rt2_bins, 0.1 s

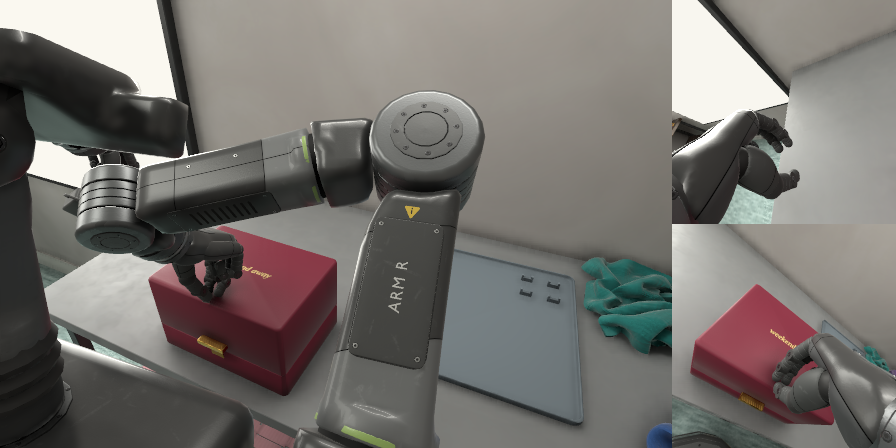R 357 72 159, 0 0 -100, 99 -12 0, 0, tips 15 40 123, 24 53 124, 7 56 124, -10 42 59, -22 41 54. L 508 356 202, 3 -1 -100, -92 -40 -2, 31, tips 15 -24 124, 24 -70 125, 6 -70 125, -10 -41 66, -21 -39 60. Base. Camera -7 -254 559, 80 29 -53, 34 -94 0

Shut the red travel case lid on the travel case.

0 128 127 133 128 128 128 170 128 126 128 129 134 128 128 130 128 128 128 128 127 129 128 128 128 128 128 128 128 172 128 128 128 128 128 128 128 128 128 128 128 128 128 128 128 128 128 128
